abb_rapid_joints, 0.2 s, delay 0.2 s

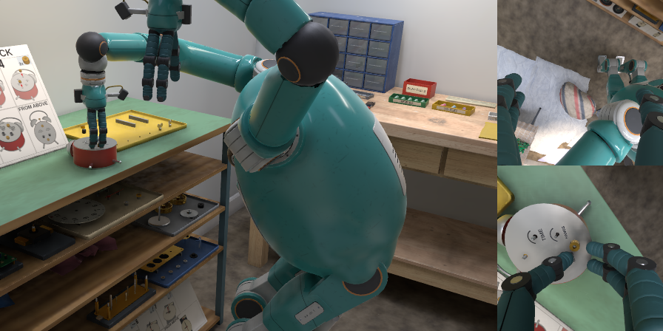R joints 125 43 -70 89 99 -98 -45, 518 -17 74, 0 -1 -100, -50 86 -1, 15, tips 0 -16 145, 12 15 147, -12 15 147. L joints 78 145 -8 107 -31 115 -63, 248 362 328, 0 0 -100, 0 -100 0, 126, tips 0 75 145, 12 -74 147, -12 -74 147. Torso joints 328. Base. Camera 14 1334 559, 8 -93 -36, -99 -11 6
T_ROB_R: MoveAbsJ [124.9,43.3,-70.0,89.4,98.6,-98.3,-45.4], vmax, fine, tool0;
T_ROB_R: g_MoveTo 14.5;
T_ROB_R: Set_thumb [0.0,-16.4,145.2];
T_ROB_R: Set_index [11.5,15.0,146.7];
T_ROB_R: Set_middle [-11.5,15.4,146.6];
T_ROB_L: MoveAbsJ [77.9,144.7,-7.7,107.0,-31.4,115.3,-63.4], vmax, fine, tool0;
T_ROB_L: g_MoveTo 126.1;
T_ROB_L: Set_thumb [0.0,75.1,145.4];
T_ROB_L: Set_index [11.5,-74.1,146.5];
T_ROB_L: Set_middle [-11.5,-74.1,146.5];
Set_torso [327.7];
Set_base [0.0,0.0,0.0];

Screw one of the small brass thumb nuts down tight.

T_ROB_R: MoveAbsJ [125.4,43.3,-69.7,89.1,99.0,-98.8,-45.5], vmax, fine, tool0;
T_ROB_R: g_MoveTo 14.9;
T_ROB_R: Set_thumb [0.0,-16.7,145.3];
T_ROB_R: Set_index [11.5,15.2,146.5];
T_ROB_R: Set_middle [-11.5,15.4,146.4];
Set_base [-0.1,0.0,0.0];
